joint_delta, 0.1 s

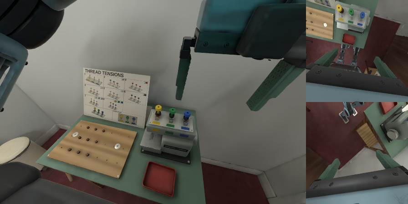R joints 60 94 -9 120 118 -97 59, 355 -403 255, 3 29 -96, 43 86 27, 110. L joints 154 4 -80 86 126 -102 90, 362 -54 395, 0 0 -100, 0 -100 0, 110. Torso joints 385. Base. Head 13 41. Camera 204 19 504, 73 17 -66, 23 -97 0

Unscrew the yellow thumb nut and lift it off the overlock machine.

R507439498507486486571500 L495501497504498504500500 T503 B500500500 E499500
